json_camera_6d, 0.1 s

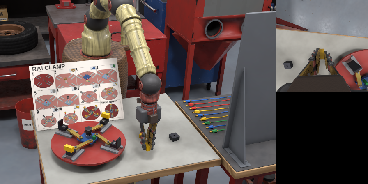R 37 215 1645, -4 88 47, -89 19 -42, 14. Base. Camera 1041, 4 -88 -47
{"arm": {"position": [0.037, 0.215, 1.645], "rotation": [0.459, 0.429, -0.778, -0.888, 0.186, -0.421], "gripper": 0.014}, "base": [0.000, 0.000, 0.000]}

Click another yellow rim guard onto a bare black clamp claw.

{"arm": {"position": [0.006, 0.194, 1.627], "rotation": [0.196, 0.468, -0.861, -0.980, 0.054, -0.194], "gripper": 0.007}, "base": [0.000, 0.000, 0.000]}
